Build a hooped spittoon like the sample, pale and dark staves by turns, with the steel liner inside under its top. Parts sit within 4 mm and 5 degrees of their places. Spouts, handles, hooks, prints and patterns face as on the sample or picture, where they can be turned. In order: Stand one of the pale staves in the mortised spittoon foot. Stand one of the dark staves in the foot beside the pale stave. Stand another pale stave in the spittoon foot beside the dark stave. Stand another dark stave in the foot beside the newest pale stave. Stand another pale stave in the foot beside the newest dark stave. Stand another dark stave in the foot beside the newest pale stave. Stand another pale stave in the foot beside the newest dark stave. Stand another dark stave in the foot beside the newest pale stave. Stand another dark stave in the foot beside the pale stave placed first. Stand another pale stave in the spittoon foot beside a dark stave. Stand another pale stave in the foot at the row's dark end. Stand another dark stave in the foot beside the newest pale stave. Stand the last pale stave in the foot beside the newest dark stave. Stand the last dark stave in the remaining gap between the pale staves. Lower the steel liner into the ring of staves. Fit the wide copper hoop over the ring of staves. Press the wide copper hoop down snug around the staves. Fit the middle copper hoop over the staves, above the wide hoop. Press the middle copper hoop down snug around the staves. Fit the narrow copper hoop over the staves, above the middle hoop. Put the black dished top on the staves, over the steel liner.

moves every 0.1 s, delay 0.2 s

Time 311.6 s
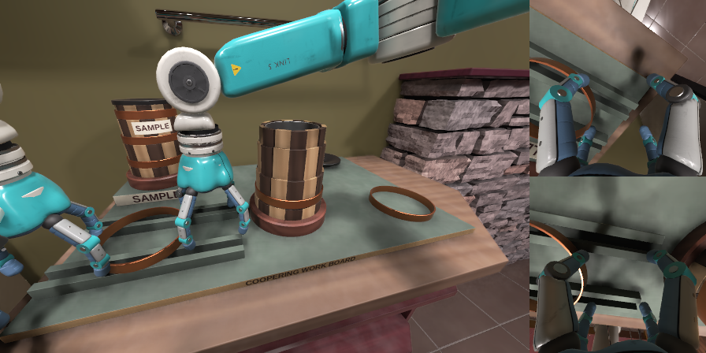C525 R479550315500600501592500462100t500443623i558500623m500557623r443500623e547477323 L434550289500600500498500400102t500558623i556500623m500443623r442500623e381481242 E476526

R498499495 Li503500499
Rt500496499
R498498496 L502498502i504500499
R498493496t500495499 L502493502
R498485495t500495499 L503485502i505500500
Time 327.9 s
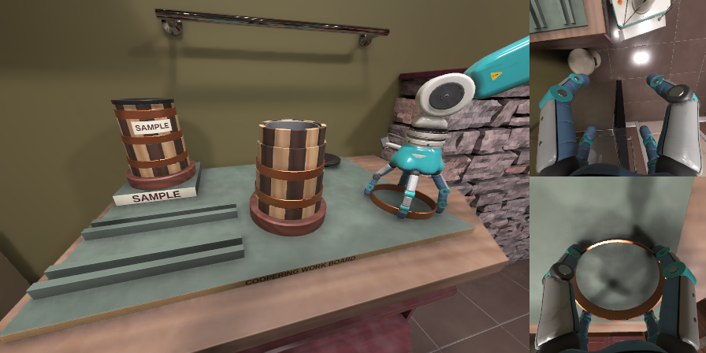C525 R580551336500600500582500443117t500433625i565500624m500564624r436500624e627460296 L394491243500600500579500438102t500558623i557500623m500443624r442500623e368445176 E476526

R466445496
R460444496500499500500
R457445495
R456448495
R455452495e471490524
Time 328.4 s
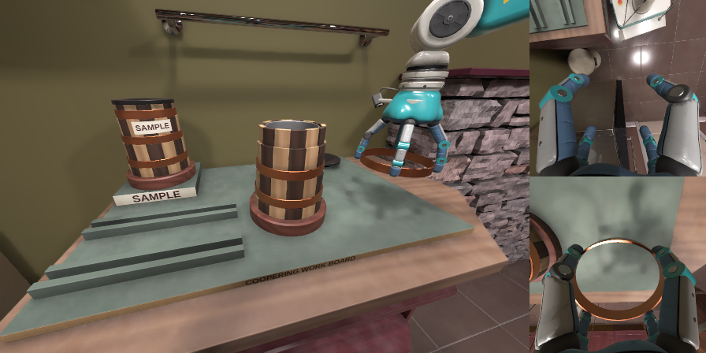C525 R564524335500600501583500444117t500433625i565500624m500564624r436500624e623455300 L394491243500600500579500438102t500558623i557500623m500443624r442500623e368445176 E476526

R452464496e465492527
R450477496e460496528
R448489496
R451495496500500500500
R459499497
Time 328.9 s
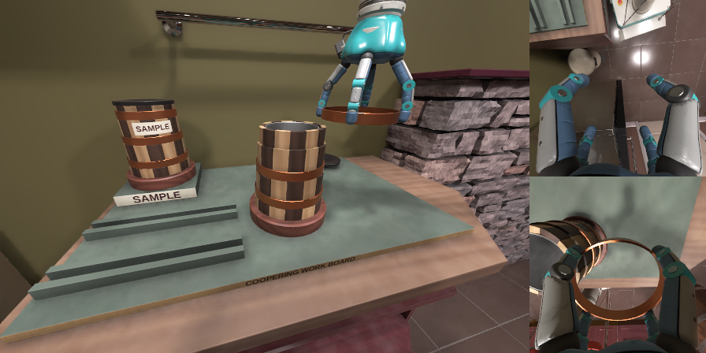C525 R538505333500600500583500444117t500433625i565500624m500564624r436500624e604452314 L394492243500600500579500438102t500558623i557500623m500443624r442500623e368445176 E476526

R467500497500501500500
R475500498
R480500498
R485501498
R488500499
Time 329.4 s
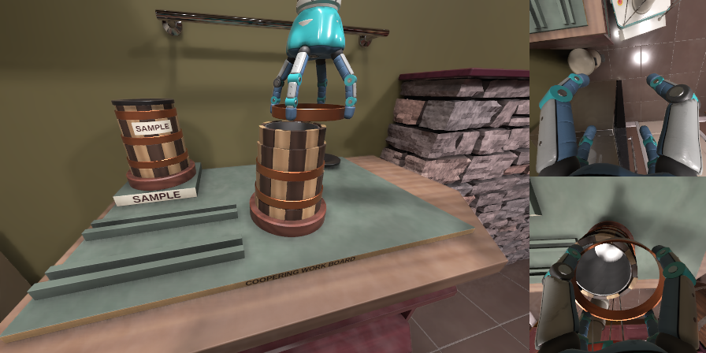C525 R518505332500600500582500443117t500433625i565500624m500564624r436500624e588454321 L394492243500600500579500438102t500558623i557500623m500443624r442500623e368445176 E476526

R494499499i458501500m499458499r543501499
hold
hold
hold
hold
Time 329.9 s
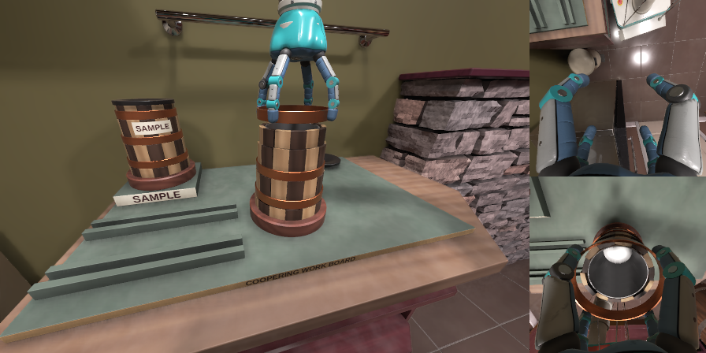C525 R514506332500600500582500443117t500433625i565500624m500564624r436500624e585454322 L394492243500600500579500438102t500558623i557500623m500443624r442500623e368445176 E476526

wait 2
R501500498503500502500
R501501497505500503500i458501499m499457498r543501498
R502502497505500504500i458501499m499457498r543501498
R502504497505500504500i458501499m499457498r543501498
R501505498i458501500m499457499r543501499
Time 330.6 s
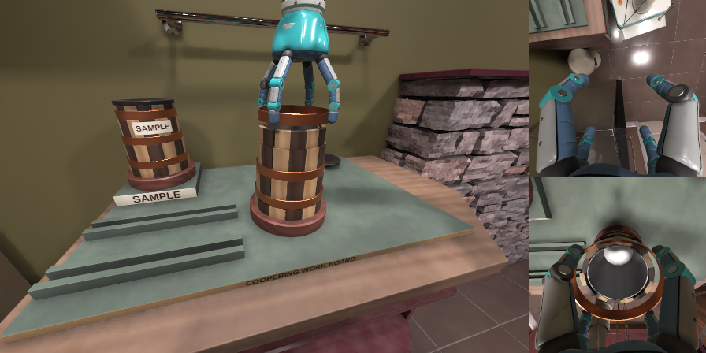C525 R514507331497600505582505443117t500433625i565500624m500564624r436500624e588454322 L394492243500600500579500438102t500558623i557500623m500443624r442500623e368445176 E476526

R500504500i458501500m499457499r543501499
R498503501498500498500i458501499m499457498r543501498
R498503501496500497500i458502499m499457498r543501498
R499502500495500497500i458502499m499457498r543502498
R500502500495500497500i458502499m499457498r543502498
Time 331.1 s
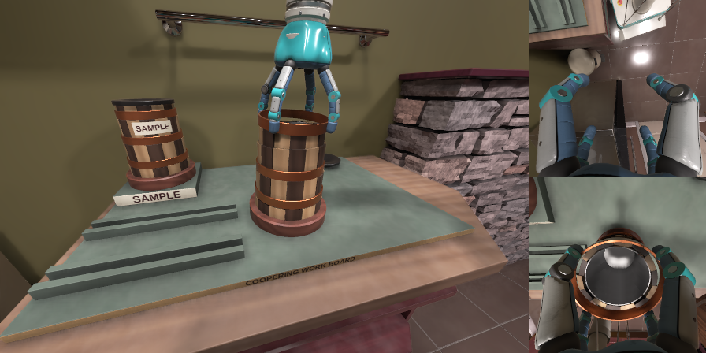C525 R514510332496600506582507444117t500433625i565500624m500564624r436500624e587455322 L394492243500600500579500438102t500558623i557500623m500443624r442500623e368445176 E476526

R500501500496500498500i458502499m499457498r543502498
Ri458502499m499457498r543502498
R501499499i458502499m499457498r543502498
Ri458502499m499457498r543502498
Rt500521503i458502499m499457498r543502498
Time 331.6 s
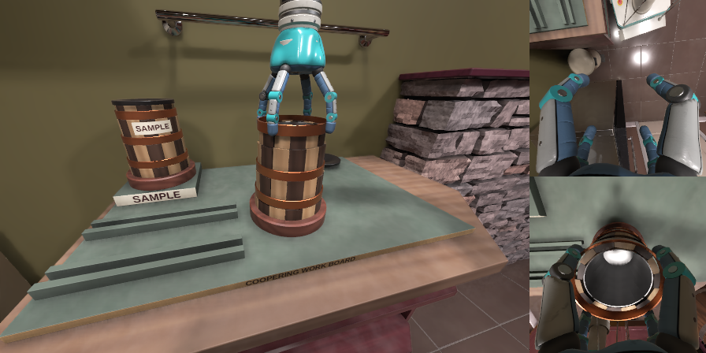C525 R514511332500600500582500443117t500433625i565500624m500564624r436500624e585456323 L394492243500600500579500438102t500558623i557500623m500443624r442500623e368445176 E476526

R501502499i458502499m499457498r543502498
R501506499i458502499m499457498r543502498
R500510499i458502499m499457498r543502498
R501514500i458502499m499457498r543502498
R501518500t500522503m500458499r542500499
R501521500e500506501
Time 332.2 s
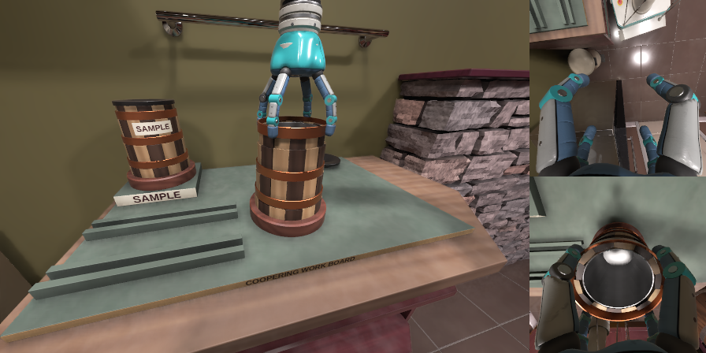C525 R514512332499600501582501443117t500433624i566500623m500564624r436500623e585457323 L394492243500600500579500438102t500558623i557500623m500443624r442500623e368445176 E476526

R501521500
R501519499
R502515499
R502513499
hold
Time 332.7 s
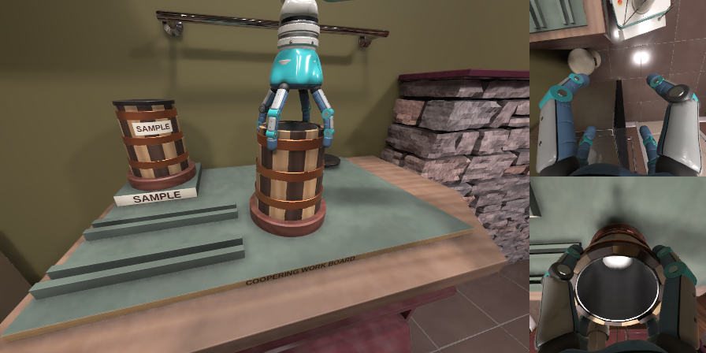C525 R514516332499600501582501443117t500433624i566500623m500564624r436500623e585458323 L394492243500600500579500438102t500558623i557500623m500443624r442500623e368445176 E476526

hold
R502505499
R502499498t500516503i468500502m500468501r532500501
R502499499500500500500t500506501i489500502m500489502r511500502
R502499498t500499500i501500500m500501500r499500500
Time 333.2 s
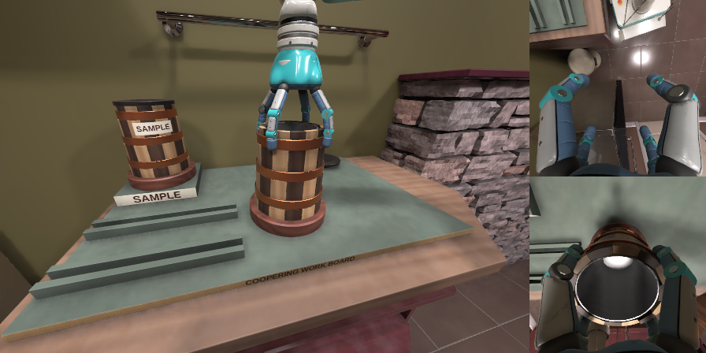C525 R514516332500600500582500443117t500433624i565500623m500564624r436500624e585458323 L394492243500600500579500438102t500558623i557500623m500443624r442500623e368445176 E476526

Rt500498500i502500500m500502500r498500500
R501499499t500497500i503500500m500503500r497500500
Rt500497500i503500500m500504500r497500500
Rt500493497i508500498m500509498r491500498
Rt500492496
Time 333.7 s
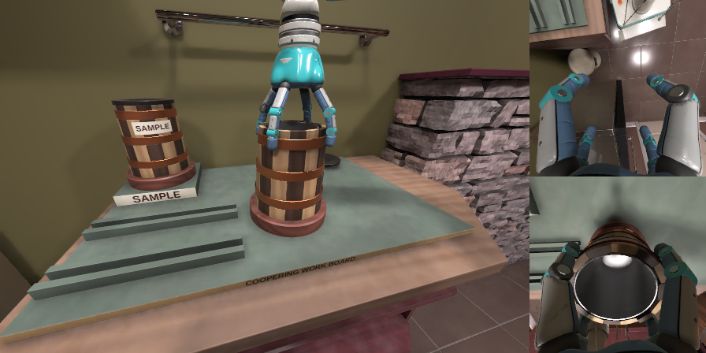C525 R514516331500600500582500443126t500428623i570500623m500568623r432500623e585458323 L394492243500600500579500438102t500558623i557500623m500443624r442500623e368445176 E476526

Rt500496497
Rt500500499
Rt500502501m500501499
hold
hold
hold
Rm500501500
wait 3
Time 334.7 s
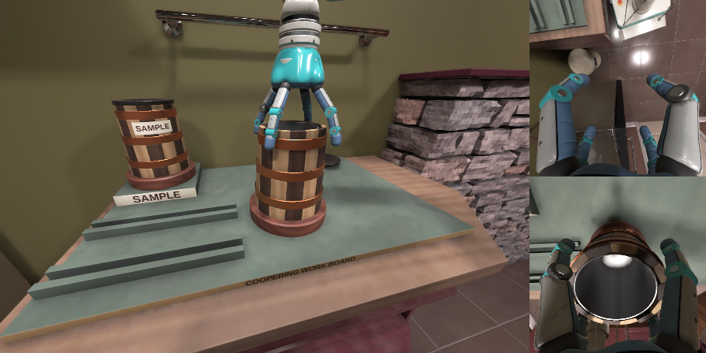C525 R514516332500600500582500443126t500424621i576500621m500577621r424500621e585458323 L394492243500600500579500438102t500558623i557500623m500443624r442500623e368445176 E476526

R500498500
R500493500
R500488499
R500486499
R501487499
R501487500
R500487500
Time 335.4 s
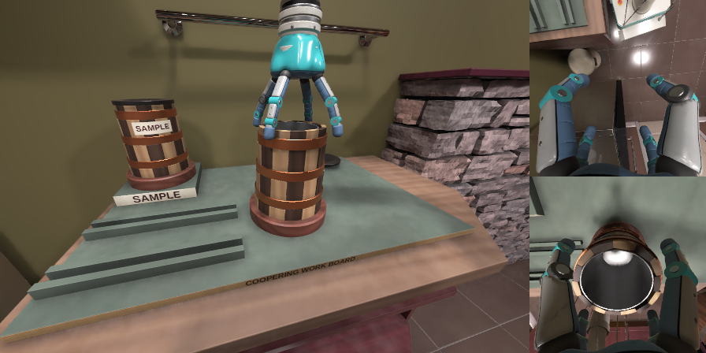C525 R514511332500600500582500443126t500424621i576500621m500577621r424500621e585456322 L394492243500600500579500438102t500558623i557500623m500443624r442500623e368445176 E476526

R500482499
R501477499
R500480499
R500486499
R500493499
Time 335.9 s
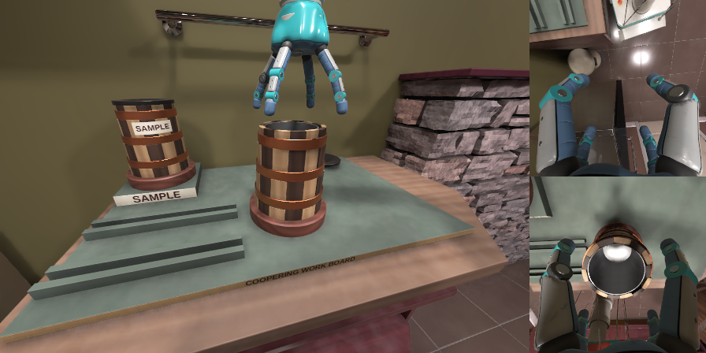C525 R514502332500600500582500443126t500424621i576500621m500577621r424500621e585452322 L394492243500600500579500438102t500558623i557500623m500443624r442500623e368445176 E476526

hold
hold
B499500504
B496500517
B492500535
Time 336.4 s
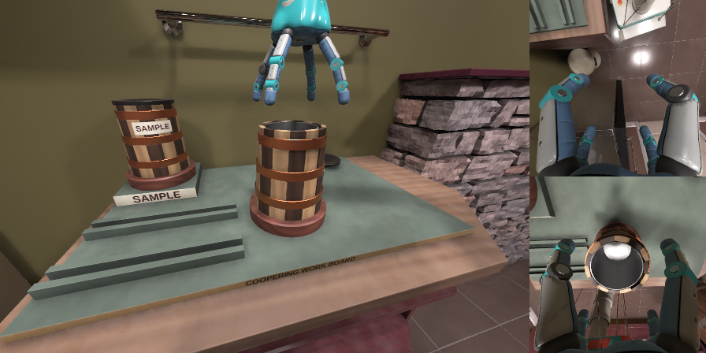C525 R514501331500600500582500443126t500424621i576500621m500577621r424500621e585451321 L394492243500600500579500438102t500558623i557500623m500443624r442500623e368445176 E476526

R500498497 L501498496 B488500551
B485502560
R499499500 L500499499 B484503566
B485505569
B487506565
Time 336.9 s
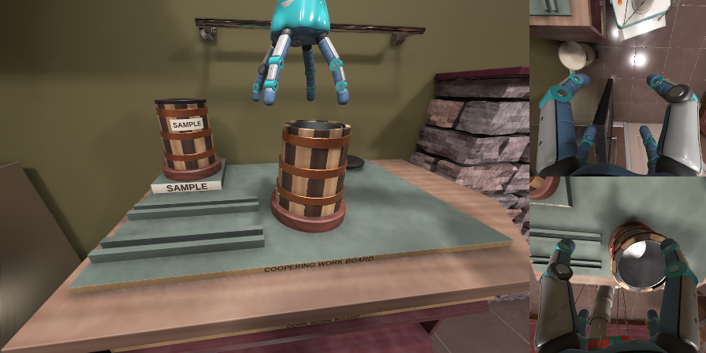C525 R514501332500600500582500443126t500424621i576500621m500577621r424500621e585451322 L394492242500600500579500438102t500558623i557500623m500443624r442500623e368445176 E476526

B490508553
B494509538
B498510526
L499499501 B499511527
L500499500 B497512539
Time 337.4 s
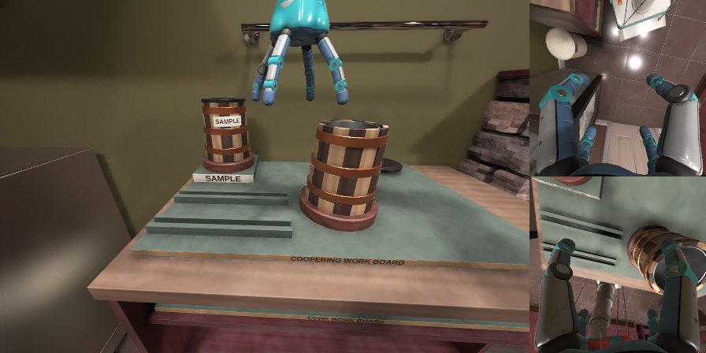C525 R514501332500600500582500443126t500424621i576500621m500577621r424500621e585451322 L394492242500600500579500438102t500558623i557500623m500443624r442500623e368445175 E476526

B495512555
L501498497 B494513569
B493515575
L499500500 B493516575
R500499500 B495517569
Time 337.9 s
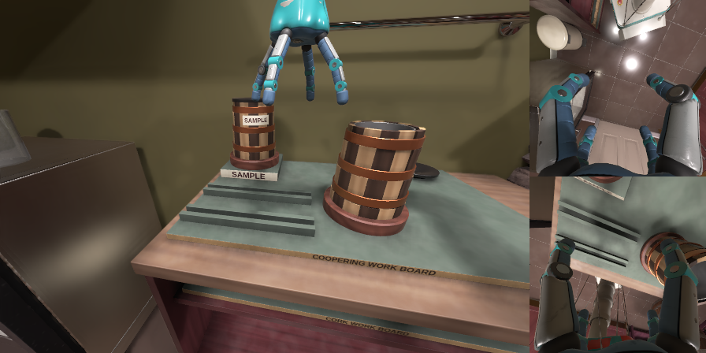C525 R514501332500600500582500443126t500424621i576500621m500577621r424500621e585451322 L394492242500600500579500438102t500558623i557500623m500443624r442500623e368445176 E476526

B497519554
L499499502 B499520532
R501499501 L500499502
R502499500
hold
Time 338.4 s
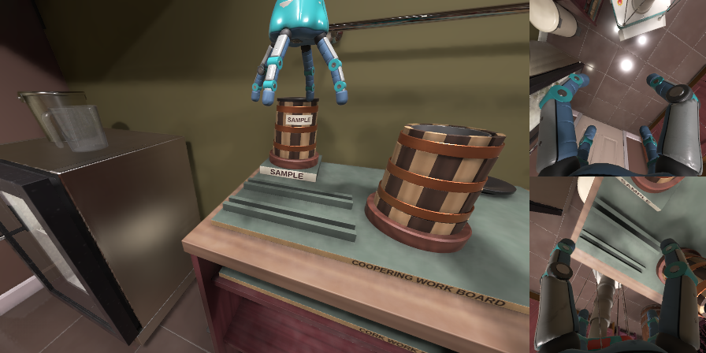C525 R514501332500600500582500443126t500424621i576500621m500577621r424500621e585451321 L394492242500600500579500438102t500558623i557500623m500443624r442500623e368445175 E476526

L501498498
hold
R501499500 L500499501
hold
hold
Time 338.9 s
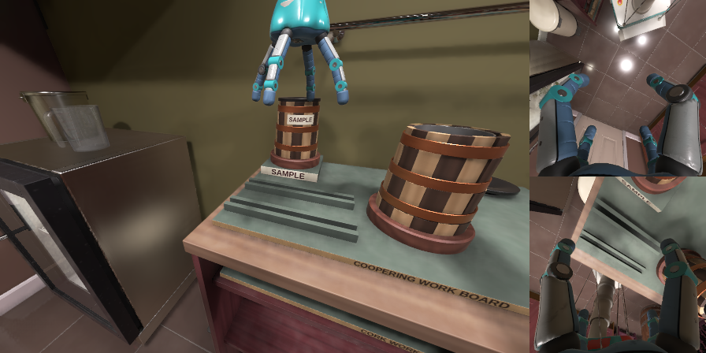C525 R514501331500600500582500443126t500424621i576500621m500577621r424500621e585451321 L394492243500600500579500438102t500558623i557500623m500443624r442500623e368445176 E476526

hold
B500500500
E490500
E465500
E432500
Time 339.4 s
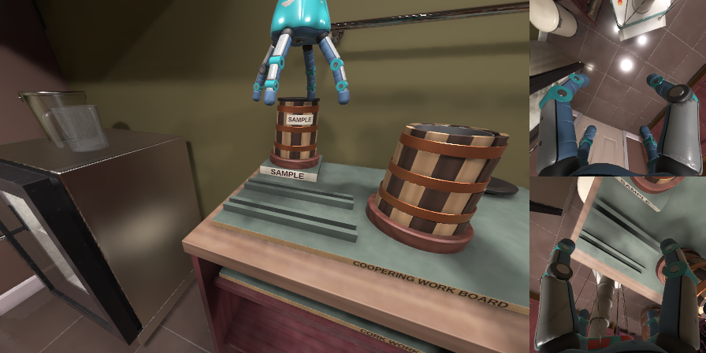C525 R513501331500600500583500444126t500424621i576500621m500577621r424500621e584451322 L394492242500600500579500439102t500558623i557500623m500443624r442500623e368445175 E475526

E404500
E391500
E398500
E425500
hold
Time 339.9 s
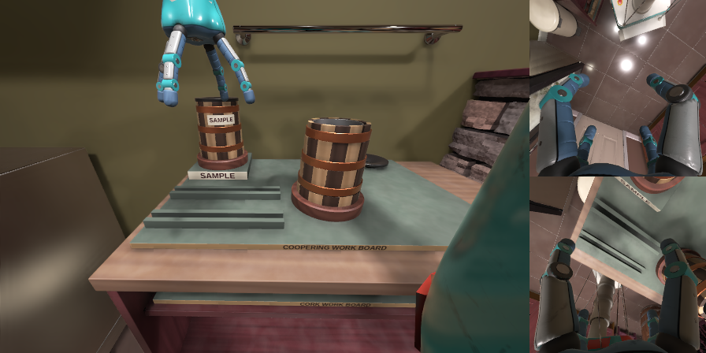C525 R466501326500600500599500487126t500424621i576500621m500577621r424500621e533451350 L398492193500600500598500481102t500558623i557500623m500443624r442500623e405445121 E449526

hold
hold
hold
hold
hold
